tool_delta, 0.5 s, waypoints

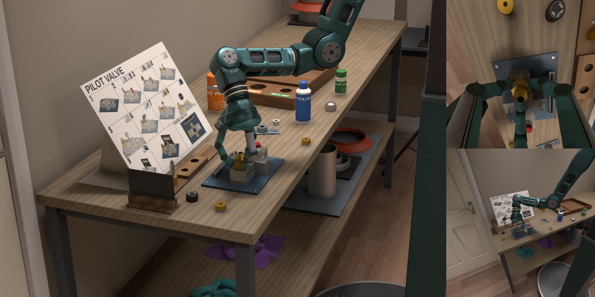R 19 720 1559, -1 100 0, -47 0 88, 33, tips 0 -25 152, 21 12 152, -21 12 151. Base. Camera 1636, -1 40 91, 100 3 0

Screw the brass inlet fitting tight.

R500500499501500449493t500504501i497499500m503499501 B500500500
